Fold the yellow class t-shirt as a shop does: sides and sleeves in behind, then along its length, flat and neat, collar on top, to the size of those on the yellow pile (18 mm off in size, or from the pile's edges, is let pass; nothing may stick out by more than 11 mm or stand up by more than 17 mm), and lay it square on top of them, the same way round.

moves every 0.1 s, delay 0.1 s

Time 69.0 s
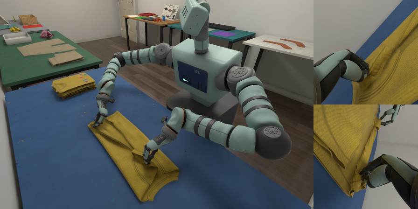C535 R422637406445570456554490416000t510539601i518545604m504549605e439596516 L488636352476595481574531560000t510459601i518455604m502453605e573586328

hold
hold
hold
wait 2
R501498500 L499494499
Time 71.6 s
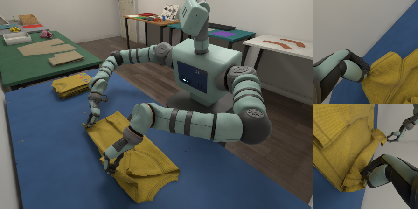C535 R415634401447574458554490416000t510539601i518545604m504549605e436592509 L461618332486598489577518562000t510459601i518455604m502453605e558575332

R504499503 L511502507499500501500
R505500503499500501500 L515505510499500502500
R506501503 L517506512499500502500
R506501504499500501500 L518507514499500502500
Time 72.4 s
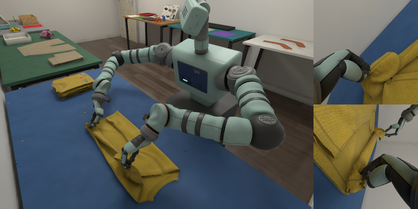C535 R419635403446572457554490416000t510539601i518545604m504549605e438593513 L473625341481597485576524561000t510459601i518455604m502453605e567578329

R504500503 L513507509499500502500
R504500502 L511508509
R504500502 L511508509499500501500
R503501502 L511508508498500501500
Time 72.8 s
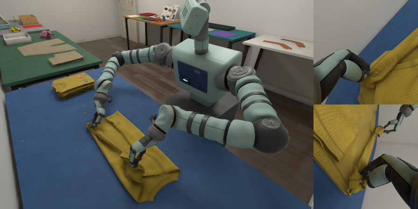C535 R420636404445571456554490417000t510539601i518545604m504549605e438594514 L478629345479596484575527560000t510459601i518455604m502453605e570581329

R503500502 L510507507499500501500e502503500
R503500502 L509507506499500501500
R503500502500500501500 L509507506
R503500501 L508507506500500501500
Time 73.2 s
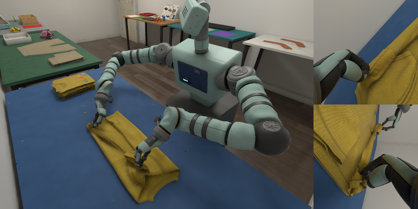C535 R421637405445571456554490417000t510539601i518545604m504549605e438595515 L482632347477596482575529560000t510459601i518456604m502453605e571582328

R503500501 L507506506
L507506505499500501500
R502499501499500500500 L506504504
R502499501 L504502503
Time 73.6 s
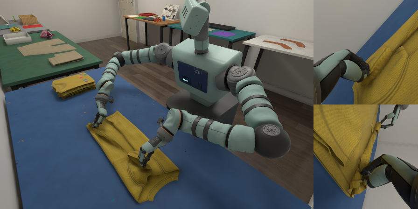C535 R421637405445571456554490417000t510539601i518545604m504549605e439595515 L484635349476595481574530560000t510459601i518456604m502453605e572585328

hold
hold
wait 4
R501497501
hold
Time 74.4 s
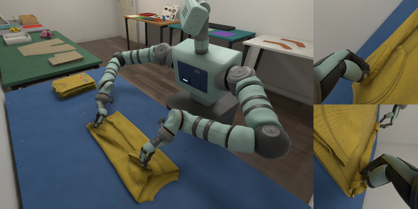C535 R421637405445571455554490417000t510539601i518545604m504549605e439595515 L485636350476595481574530560000t510459601i518455604m502453605e573585328

hold
R501499500
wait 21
R501498501 L502499501t507480489
R501498502t505512494i499490495m500494497 Lt506488494i499510495m502506497
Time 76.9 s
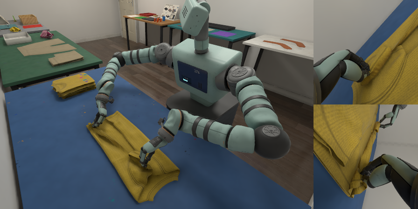C535 R421637405445571455554490417000t510539601i518545604m504549605e439595515 L485636350476595481574530560000t509459601i518455604m502452605e573585328

Rt503495501i499503499m499503499 L502499501t504506501i500497500m502497499
R501498502t503482504i499513501m499510501 L502498501t503520503i500487501m501489500
Rt503478504i499515501m500511501 L502498501t504524503i500484501m501489499
R502499502t502480503i499513501m500510501 L502498502t503522503i500486501m500490500
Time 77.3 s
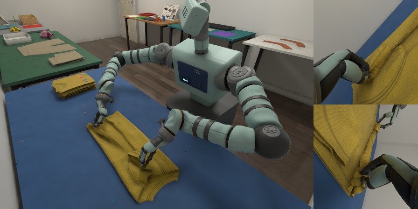C535 R421637406445571455554490417015t513527604i518554605m503556605e439595516 L486636350476595481574530560015t512472603i518446605m503444605e573585328

R502499502t500491501i500506500m500504500 L502499502t501510501i500494500m500496500
R501498502t500498500i500501500 Lt500502500i500499500
R501498502m500499500 L502498501
L502498502
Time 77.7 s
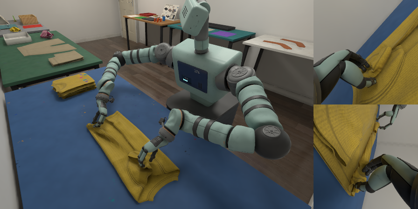C535 R421637407445571455554490417029t513519605i518560605m503560605e439595517 L486636350476595481574530560029t513482604i518440605m503440605e573585328

R501495501502500499500 L501497501501500499500
R501491501504500496500 L501495500502500498500
R501489500504500495500 L500494500502500498500
R501488499505500494500e495485492 L500494500502500497500
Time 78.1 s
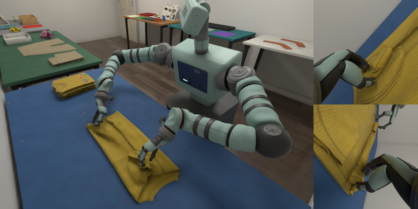C535 R421635407448575458554491416028t513519604i518560605m503560605e438592516 L486635350478596483575527560029t513481604i518440605m503440605e573584328

R500487500506500493500 L500493500503500496500
R500488500507500492500 L499493499503500496500
R500491499507500491500 L499493499504500496500
R500493499508500490500t500502500i500498500m500498500 L498493499504500495500
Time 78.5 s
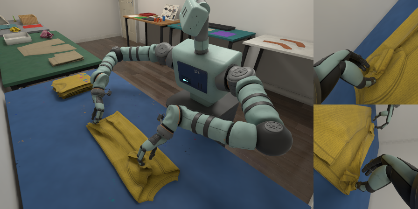C535 R421631407457583465553492415028t513519604i518560605m503560605e437587513 L486633350484598487576521561029t513481604i518440605m503440605e572582328

R499495499509500489500t500505499i500497499 L498495498504500494500
R497497498509500489500t500502500i500498500m500498500 L498496498505500494500
R495498496510500488500t500504499i500498499 L498496498506500493500e494490501
R493497495510500488500t501511498i500493499m500496499 L497496498506500493500
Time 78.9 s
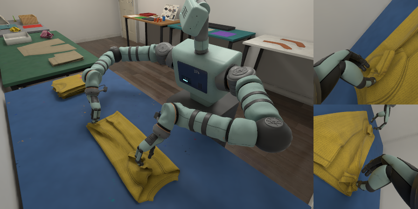C535 R420630406475594479552495415023t513522604i518557605m503558605e435585504 L484631349494600496578507562029t513481604i518440605m503440605e570577329

R492497495509501489500t500502500i500497500m500497500 L497496498506500493500
R492498495509501490500t500504499i500498500m500497499 L497496498506500493500
R493498495508500491500t499497501i500502501m500499500 L497497498505500494500
R493498495507500492500t500501500i500500501 L498498498504500495500
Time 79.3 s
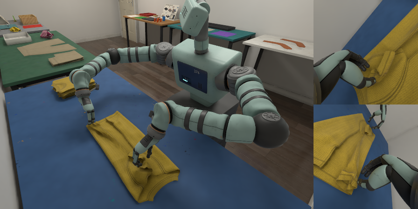C535 R417630404491599492551498414014t513527603i518554605m503554605e434584494 L483630349505600505578493563029t513481604i518440605m503440605e567575329

R493498495506500493500t501509497i500494498m500497499 L498498498504500495500
R495498496505500494500t500499500i500499500m500500501 L498498498503500496500
R498498498503500497500t500507498i500495498m500497499
Rt499495502i500502501m500500501
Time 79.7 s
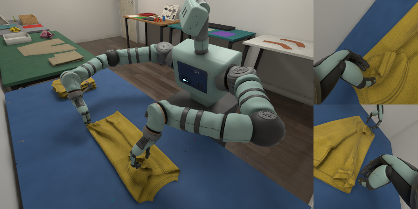C535 R414630402500600499551499414009t514530602i518551604m503553605e434583486 L482630348511599509577486562029t513481604i518440605m503440605e565574330

R501498501t500502500i500498500m500498500 L502498501500500500500
Rt499495502i500502502m500500501 L501498501
Rt500502500i500499500m500498500 Lt500504500i500497500m500497500
R500501499500500499500t500496501i500502500m500501500 L499498501501500498500i500496500m500496500
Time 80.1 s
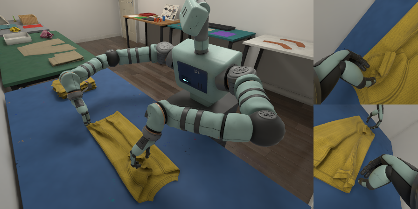C535 R414630402500600500551500414010t513528604i518551605m503552605e434583486 L482630348511599509577486562029t513481604i518440605m503440605e565574330

R498502497501500498500i500501500 L497498501503500497500i500497500m500497500
R498503496t500497501m500501500 L497498501503501497500t500506500i500494500m500494500
R499503497501500499500 L497499502503501496500t500503500i500497500m500497500
R499503498502501499500 L498499502503500496500t500508500i500492500m500492500
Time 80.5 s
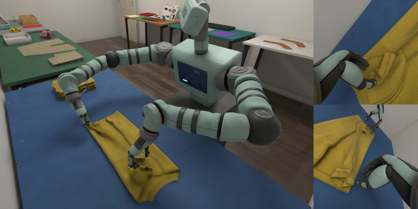C535 R413632401502600501551500414014t513526604i518552605m503553605e435584482 L481630348516598513577479560041t513487604i518434605m503434605e562574331

R500503499502500499500 L499498502503500497500t500502500i500498500m500498500
R501503500501500499500 L500499502502500498500t500507500i500494500m500494500
R501504500501500499500 L501500501501500498500i500496500
R502505501501500499500 L502502502
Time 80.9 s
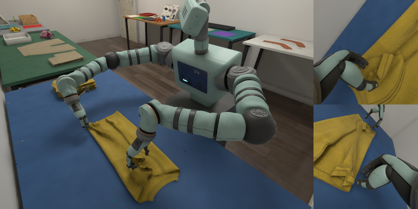C535 R413634400504600504551501414014t513526605i518552605m503553605e436585479 L480630349521596516576474560052t513493604i518428605m503428605e560574331

R502505502 L502503503
R503504502501500499500 L503504504
R503503502 L504504504
R503502502500500499500 L505503504
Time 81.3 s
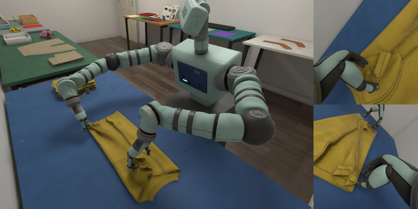C535 R413637401506600505551501414014t513526605i518552605m503553605e436586478 L481633350521596516576474560055t513495604i518427605m503427605e560575331

R504501503500500499500 L505502504
R505500504 L505501505
R505500504 L506501505
R505499505 L508500506
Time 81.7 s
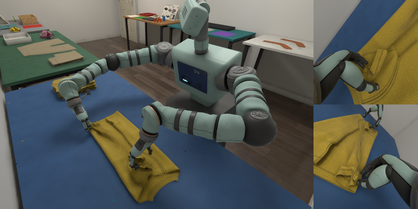C535 R414638402507600505551501414014t513526605i518552605m503553605e435587480 L483634352521596516576474560055t513495604i518427605m503427605e561575331

R506499506 L509500507
R507499508 L509500507
R507499508 L509499508
R507499507 L509499508
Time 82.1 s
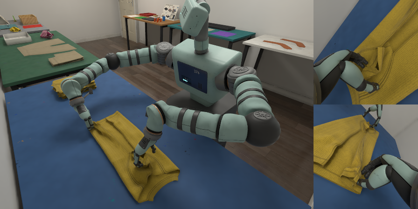C535 R417638405507600505551501414014t513526605i518552605m503553605e435587485 L487634355521596516576474560055t513495604i518427605m503427605e563574330

R507499508 L509499508
R507499508 L509499508
R506498507 L509499507
R506498507 L509499507
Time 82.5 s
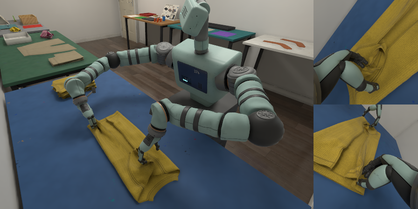C535 R419638408507600505551501414014t513526605i518552605m503553605e434587489 L490635358521597516576474560055t513495604i518427605m503427605e565574330

R506498507 L509499507
R506499507 L508499507
R506499507500500501500 L508499508
R506498507 L509499508
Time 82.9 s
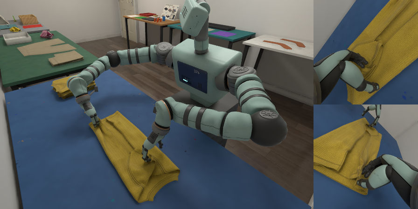C535 R421638411506600505551501414014t513526605i518552605m503553605e434586493 L494635361521597516576474560055t513495604i518427605m503427605e566573329

R506498507 L509499507
R506499507499500500500 L509499507
R506499507 L509499507
R506498507500500501500 L508499507
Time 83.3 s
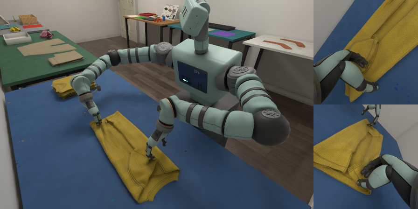C535 R424639413506600504551501414014t513526605i518552605m503553605e434586497 L497635364521597516576474560055t513495604i518427605m503427605e567573329

R505498507 L508499507
R505498507499500500500 L508499507
R505498506499500500500 L507498506
R504499506 L507498505
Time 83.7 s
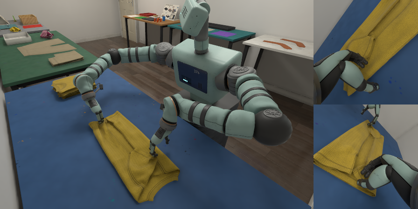C535 R425638416505600503551500414014t513526605i518552605m503553605e434586501 L500635367521596516576474560055t513495604i518427605m503427605e568573329

R504498505499500501500 L507498505
R504494505499500502500 L506494505
R504490506499500502500 L505490504
R504486505 L505486504
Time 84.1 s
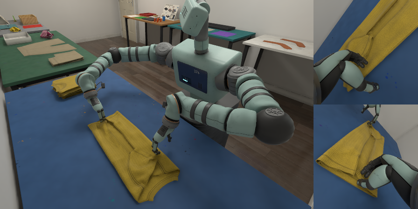C535 R427637418502600502551500414014t513526605i518552605m503553605e435584505 L503633369521596516576474560055t513495604i518427605m503427605e569571329

R503483505499500501500 L505483504
R503481504498500502500 L504481503
R503482504 L504481502
R502489503 L503487502
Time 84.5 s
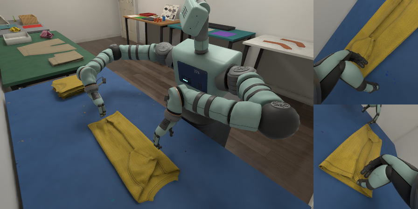C535 R428629420500600500551500414014t513526605i518552605m503553605e435581508 L505626370521597516576474560055t513495604i518427605m503427605e571566329

R501495501
hold
hold
R503496499i500501500m500501500 L499495494500501502500t500499500i500501500m500501500
